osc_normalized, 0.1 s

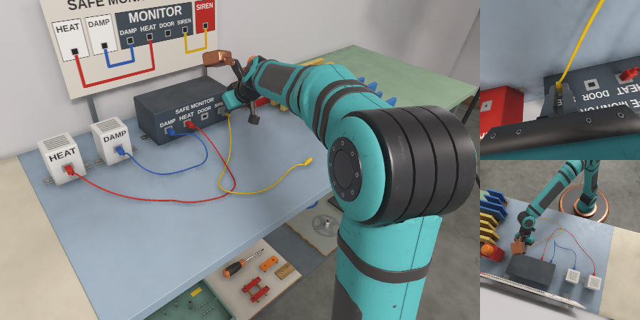R 702 -523 56, 63 -17 -76, 26 96 0, 11. Camera 166 212 579, 43 -66 -62, -82 -57 4

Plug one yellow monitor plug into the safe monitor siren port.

[0.012, -0.005, -0.005, 0.000, 0.000, 0.000, 1.00]
